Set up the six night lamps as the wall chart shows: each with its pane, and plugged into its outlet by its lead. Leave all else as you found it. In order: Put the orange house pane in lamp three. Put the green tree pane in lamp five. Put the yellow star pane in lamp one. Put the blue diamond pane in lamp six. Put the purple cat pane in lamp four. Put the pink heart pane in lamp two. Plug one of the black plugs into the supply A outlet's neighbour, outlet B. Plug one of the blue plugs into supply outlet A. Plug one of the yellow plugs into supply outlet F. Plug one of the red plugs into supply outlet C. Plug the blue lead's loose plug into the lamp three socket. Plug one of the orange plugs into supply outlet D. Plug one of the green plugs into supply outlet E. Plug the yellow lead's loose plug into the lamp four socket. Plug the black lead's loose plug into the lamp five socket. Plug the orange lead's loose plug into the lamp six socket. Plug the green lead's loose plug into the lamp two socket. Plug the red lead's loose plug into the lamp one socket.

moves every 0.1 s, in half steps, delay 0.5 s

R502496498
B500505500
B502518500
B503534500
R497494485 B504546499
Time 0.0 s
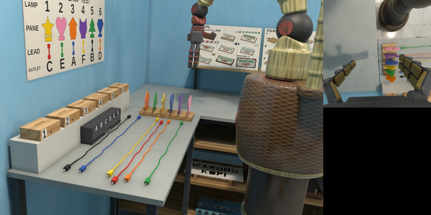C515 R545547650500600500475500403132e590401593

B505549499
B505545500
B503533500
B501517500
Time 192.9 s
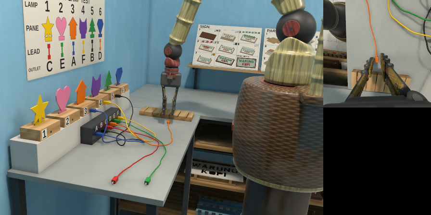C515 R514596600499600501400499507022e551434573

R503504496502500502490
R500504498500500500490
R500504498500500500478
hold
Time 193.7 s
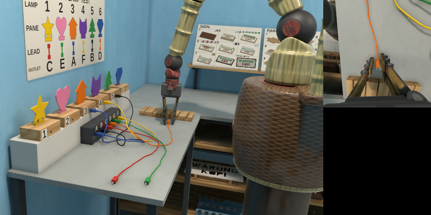C515 R514606601499600500400499507021e548441576

R498474502500492500500
R493446507500484500500
R482426517500474502500
R480426520498466500500
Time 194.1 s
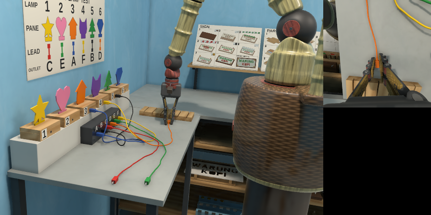C515 R514606601499600500400499507012e548441576

R475428524500462500500
R473430525500460500500
R473434525500460498500
R470434527500462498500
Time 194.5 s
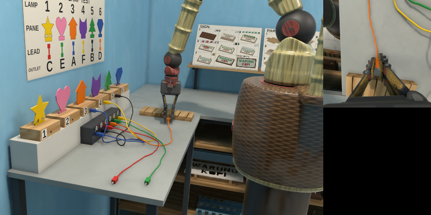C515 R513601602499600501400499501012e550437574

R468442528500462500500
R465450532500460500500
R462464537500460500500
R455472542502462500500
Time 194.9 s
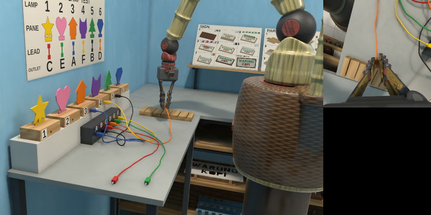C515 R508587607499600500403499475012e554429573

R450482545502462500500
R448488547500460500500
R446494548500460502500
R446496548502462502500
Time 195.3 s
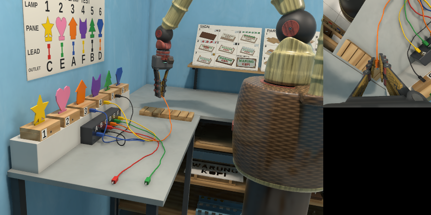C515 R502575613500600500414499448012e555425572

R446498548502462502500
R448502549502462502500
R450512547502460502500
R453522544502462502500
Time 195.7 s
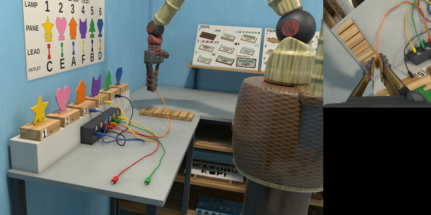C515 R491571623500600500433500426012e551429576

R455530532502472500500
R459532520502484500500
R476520507502492502500
hold
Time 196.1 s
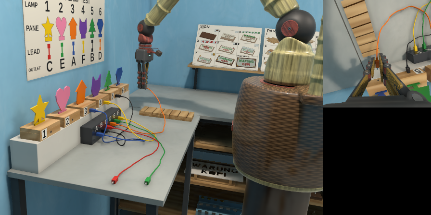C515 R480572634500600499456499410012e545438582

hold
hold
hold
hold
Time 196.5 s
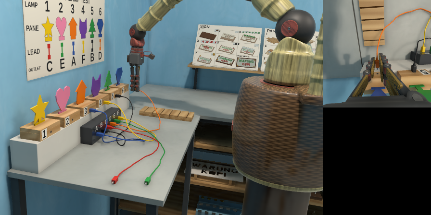C515 R470578642501600499476499403012e538451587

hold
R500496498
R498496500
R489496502
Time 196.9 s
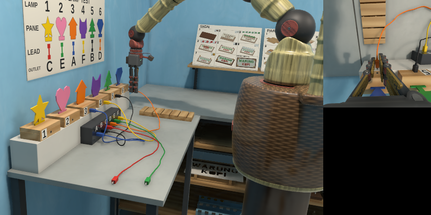C515 R469579643499600500477500403012e538452587

R485496503
R485496501
R488496500502500500500
R490496500
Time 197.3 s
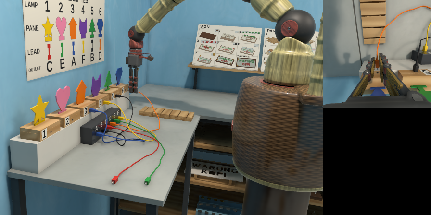C515 R469579643499600500477499403012e538453587

R487496502
R485496503
R483496505
R481496504
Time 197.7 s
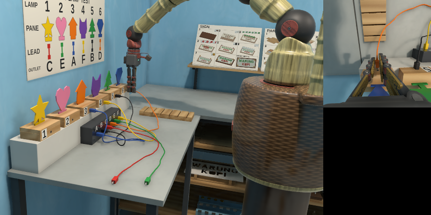C515 R466579644500600500477499403012e537455588

R481496504
hold
hold
R491496502
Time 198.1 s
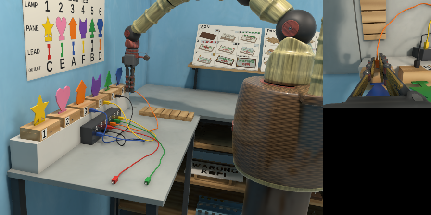C515 R464579644500600500477500403012e535457588

R496496501
R500496500
R502496498
hold
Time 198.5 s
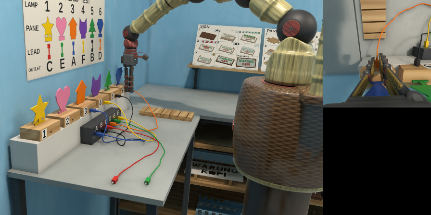C515 R463579644501600499477500403012e534460588

hold
R502494498500502502514
R502494498500502502510
R502494498502500500500
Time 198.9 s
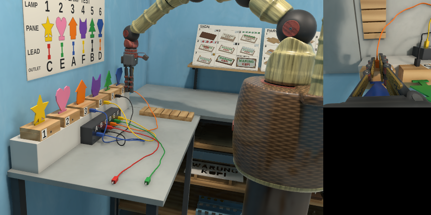C515 R463579644500600500477500403012e535458588

R502494498502500500500
hold
hold
hold
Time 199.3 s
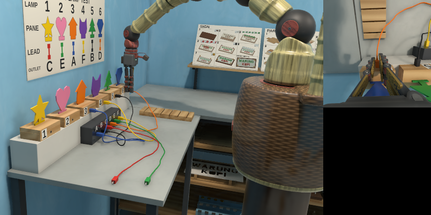C515 R463579644500600500477500403012e535457588

hold
hold
hold
hold
